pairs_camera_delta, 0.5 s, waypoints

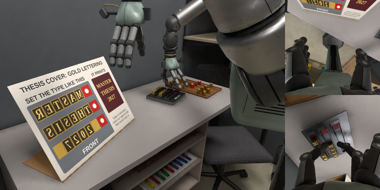R 147 -60 1152, 3 93 36, 63 26 -73, 23, tips 0 -22 145, 23 101 130, 0 19 146, -23 97 134. L -30 -114 623, -1 92 39, 38 -35 85, 126, tips 0 76 145, 23 -74 147, 0 -74 147, -23 -74 147. Base. Camera 1316, 1 -92 -39

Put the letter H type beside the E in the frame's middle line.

R: position x=+59 y=-9 z=+24 rotation rx=-0.4 ry=+41.2 rz=+17.4 grip=+1 thumb thumb_x=+0 thumb_y=+0 thumb_z=+0 index index_x=+0 index_y=+1 index_z=-1 middle middle_x=+0 middle_y=+0 middle_z=+0 ring ring_x=+0 ring_y=+6 ring_z=-6 | L: position x=+0 y=+0 z=+0 rotation rx=+0.1 ry=+0.0 rz=+0.1 | base forward=+0 left=+0 turn_left=+0.0
